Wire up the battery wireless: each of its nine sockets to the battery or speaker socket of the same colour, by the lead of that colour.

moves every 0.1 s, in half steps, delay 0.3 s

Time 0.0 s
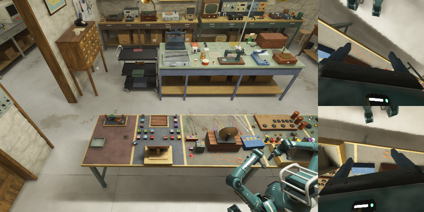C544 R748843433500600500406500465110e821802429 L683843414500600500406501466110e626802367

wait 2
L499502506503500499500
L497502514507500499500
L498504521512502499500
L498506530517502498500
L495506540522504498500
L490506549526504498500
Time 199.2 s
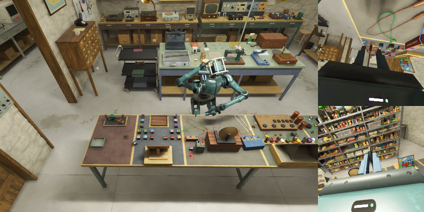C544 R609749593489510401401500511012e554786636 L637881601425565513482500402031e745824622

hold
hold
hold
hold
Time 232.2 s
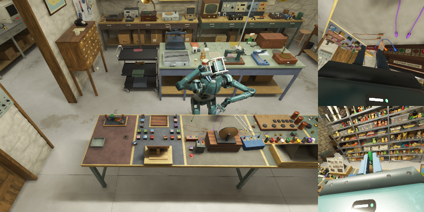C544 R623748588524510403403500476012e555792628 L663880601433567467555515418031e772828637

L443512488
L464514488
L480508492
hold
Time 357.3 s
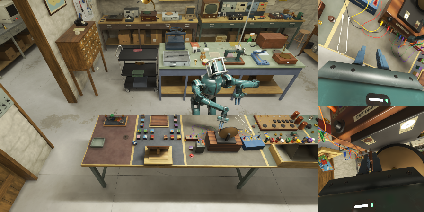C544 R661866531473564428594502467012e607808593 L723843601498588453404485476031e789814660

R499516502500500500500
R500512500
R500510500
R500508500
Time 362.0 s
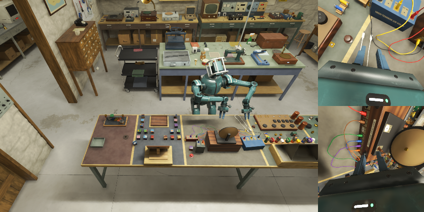C544 R670858563487578439541448425032e603809593 L764891583514579441404497473031e797835679

R505504512500520478500 L507536486
R502502505500512487500 L502522492
R501500503499504493500 L500512496
L499504497
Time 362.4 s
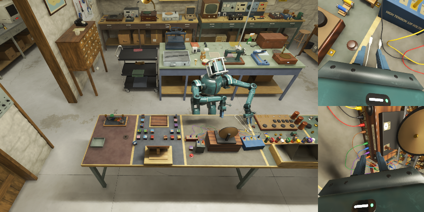C544 R672859568496581441506442419032e600813593 L773904579518576438404500472031e796841676

R500500500500500500500
hold
hold
L505512487e498496487
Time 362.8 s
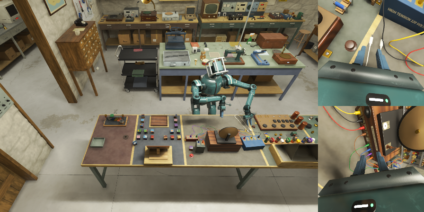C544 R672860569499581441495441419032e599814593 L774909577518576438404500472031e795842675

L510524472
L514536460
L513540457
L511536465
L508526477
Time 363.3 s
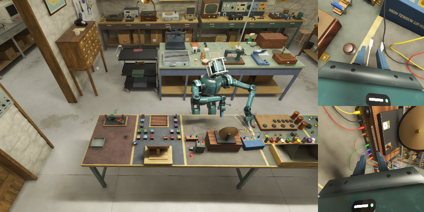C544 R672860569499581441495441419032e599814593 L775912573518576438404500472031e794842672

L503518490
L501510498
L500506500
hold
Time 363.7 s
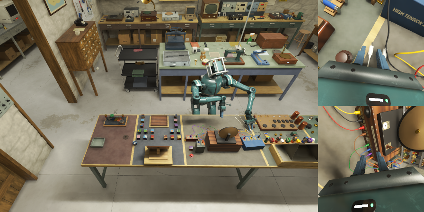C544 R672860569499581441495441419032e599814593 L777919566518576438404500472031e791846665

hold
L500506500500500500469
hold
hold
hold
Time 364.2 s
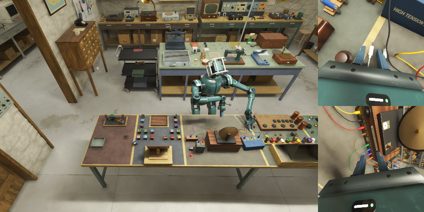C544 R672860569499581441495441419032e599814593 L777919566518576438404500472031e790847665

hold
hold
hold
hold
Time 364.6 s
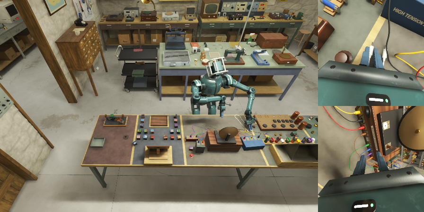C544 R672860569499581441495441419032e599814593 L777919566518576437404500472011e790847665

R503500499500496500500 L498484504
R504502500501492503500 L497456505
R507500504502488505500 L495420506
R509500505502482505500 L490396511e518450523
R512500504502476505500 L485384512
R514500503503474508500e495490502 L480380512498500499500
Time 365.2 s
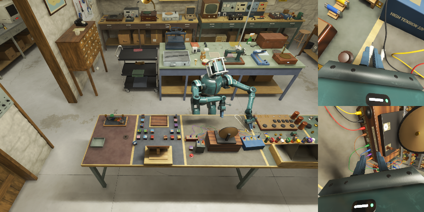C544 R673860569500581442499442419032e598814593 L777913567518576438404500472011e791845666

R516500504502470510500 L476380512
R518500505502468510500 L475384514498500499500
R516502504502468510500 L469380516497502501500
R516500504500468509500 L469382516496502500500
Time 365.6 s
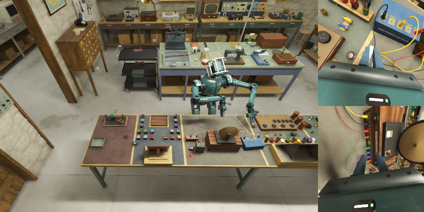C544 R676860570506582443517443419032e598813593 L773887569518575437404500472011e795835671

R518500505498468508500 L468384517496500498500e498458499
R518500505498468508500 L466384518496500498500
R517500507498468508500 L466384518
R518500505498466508500 L466386518496500498500
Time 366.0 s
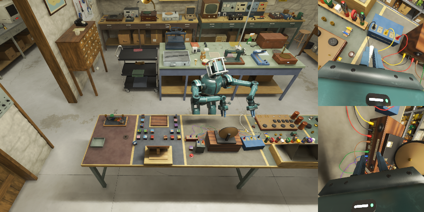C544 R680860571514583446541446427032e598812593 L766861573518573435404500473011e795828673

R518500505498466508500 L464384517496500500500
R518500505496468507500 L464386517496500500500
R520500506496468507500 L465384520495500497500e482448482
R517500507496468507500 L465384520495500497500e478442482
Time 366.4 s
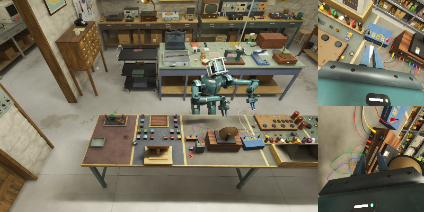C544 R684860572522583449561448441032e597813593 L759835578519571433404500473011e794819671

R517500507495468506500 L463384519494500499500
R518500505493468505500 L463384519492500498500
R518500505493468505500 L464384517490502497500
R515500506493470505500 L464384517490502497500
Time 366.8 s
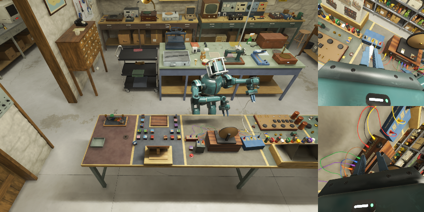C544 R688860573529583453576450459032e597813593 L751810582519569430404500474011e790808667

R513500505493472505500 L464382517486500497500
R512500504494476503500 L467382516482500495500e462440499
R510500503496480503500 L470380514476502494500e463444506
R507500504496486503500 L474384511474504493500
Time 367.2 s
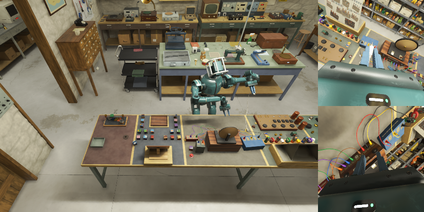C544 R691860575536582456586452481032e597813593 L743784587519563425403500475011e783796662

R506500501496490503500 L486402506480502494500
R504500500497492501500 L496428503
R502500501 L501456498
R502500501500498500500 L501476498
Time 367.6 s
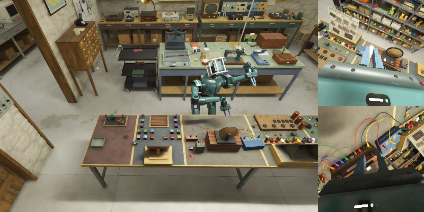C544 R693860575540582459589454495032e596814593 L736758590520549415403500476011e775784663

hold
L500498500
hold
hold
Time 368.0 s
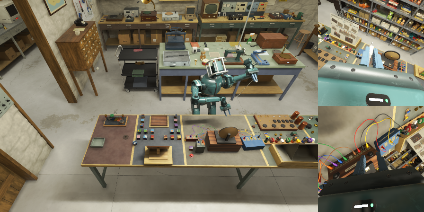C544 R694860575541581459589454498032e596814593 L736750590521547414403500476011e770779662

hold
hold
hold
hold
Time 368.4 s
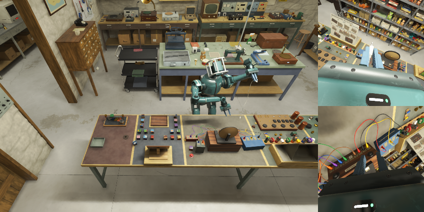C544 R694860575541581459589454498032e596814593 L736750590521547414403500476011e769778662

hold
hold
hold
hold
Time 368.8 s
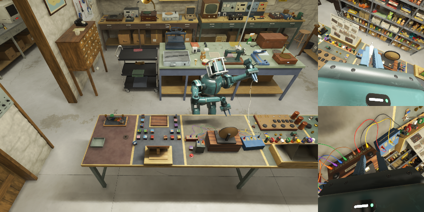C544 R694860575541581459589454498032e596814593 L736750590521547414403500476011e769778662

hold
hold
hold
hold
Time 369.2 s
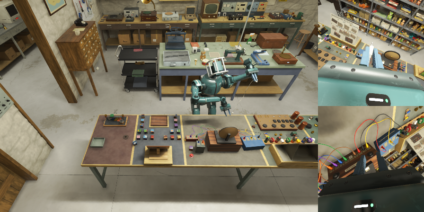C544 R694860575541581459589454498032e596814593 L736750590521547414403500476011e769779662

hold
hold
hold
hold
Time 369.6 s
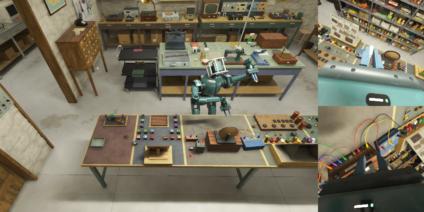C544 R694860575541581459589454498032e596814593 L736750590521547414403500476011e769779662

hold
hold
hold
hold
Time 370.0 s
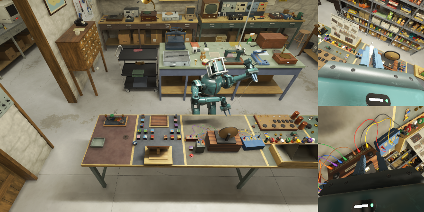C544 R694860575541581459589454498032e596814593 L736750590521547414403500476011e769779662

hold
hold
hold
hold
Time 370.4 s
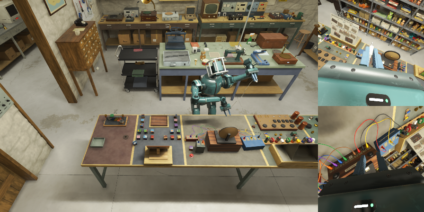C544 R694860575541581459589454498032e596814593 L736750590521547414403500476011e769779662

hold
hold
hold
hold
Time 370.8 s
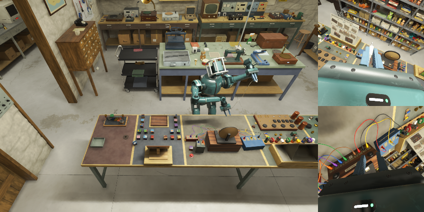C544 R694860575541581459589454498032e596814593 L736750590521547414403500476011e769779662

hold
hold
hold
hold
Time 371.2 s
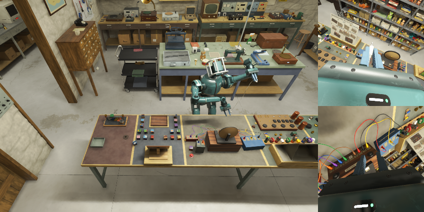C544 R694860575541581459589454498032e596814593 L736750590521547414403500476011e769779662

hold
hold
hold
hold
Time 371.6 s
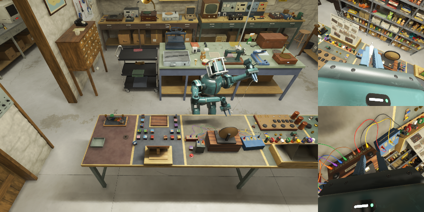C544 R694860575541581459589454498032e596814593 L736750590521547414403500476011e769779662

hold
hold
hold
hold
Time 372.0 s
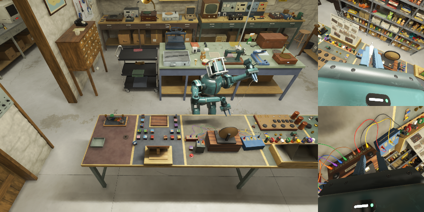C544 R694860575541581459589454498032e596814593 L736750590521547414403500476011e769779662

hold
hold
hold
hold
